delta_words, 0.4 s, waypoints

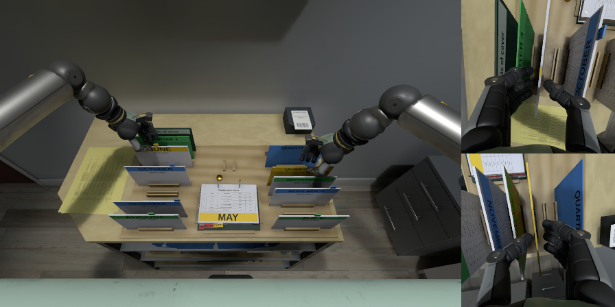R 266 617 388, -29 95 11, 4 -11 99, 16, tips 0 -18 145, 23 16 147, 0 16 147, -23 16 146. L -293 615 475, 30 95 11, 4 10 -99, 17, tips 0 18 145, 23 -16 146, 0 -17 147, -23 -17 147. Base. Head 0 55. Camera 793, 0 82 57, 100 0 0

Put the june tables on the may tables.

R right 0 close 1t500500500i500500500m500500500r500501500 L right 1 down 4 tipaway 0 close 1t500500500i500499499m500500500r500500500 B500500500
